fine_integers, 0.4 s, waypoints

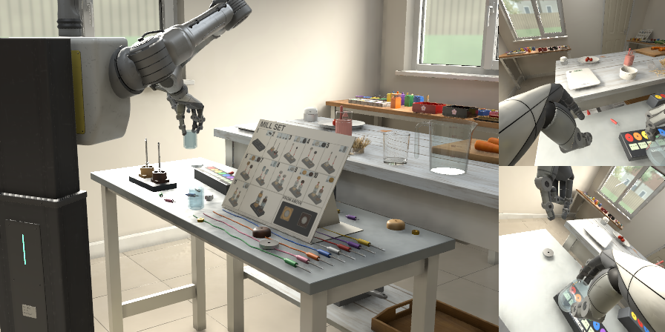R 602 -55 188, 1 1 -100, 96 -27 1, 42, tips 14 21 134, 26 80 135, 7 80 135, -11 47 60. L 746 55 242, -25 -43 -87, -87 49 1, 16, tips 15 -28 134, 16 -74 136, 6 -47 80, -11 -43 71. Base. Camera -1281 -1116 529, 89 39 -22, 40 -92 0
60200,-5525,18848,-25077,-18920,-154,4246,1377,2126,13392,2596,7956,13535,700,8027,13495,-1069,4709,6000,74626,5485,24168,13523,-22975,3538,1551,1491,-2841,13417,1617,-7371,13594,647,-4652,7960,-1074,-4315,7095,0,0,0

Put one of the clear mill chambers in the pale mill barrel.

55386,1723,22779,-23899,-20259,-111,2725,1577,4226,12992,2496,6956,13335,600,7027,13295,-1068,4717,6002,74634,5532,24148,13526,-22973,3549,1504,1500,-2809,13418,1598,-7326,13585,632,-4673,7964,-1076,-4315,7104,3,7,3
